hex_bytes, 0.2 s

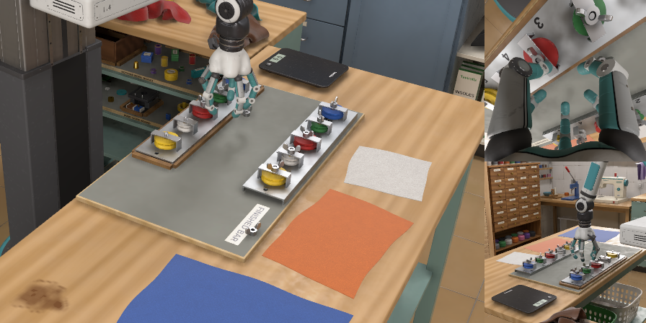R 26 922 1738, 0 100 0, 89 0 -46, 73, tips 0 -46 147, 42 -13 146, 26 35 146, -26 36 147, -42 -14 147. Camera 997, 4 53 85, 100 -7 0

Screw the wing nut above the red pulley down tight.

73278E80C8008008028C98008127FA800800800800800800800800800800800800
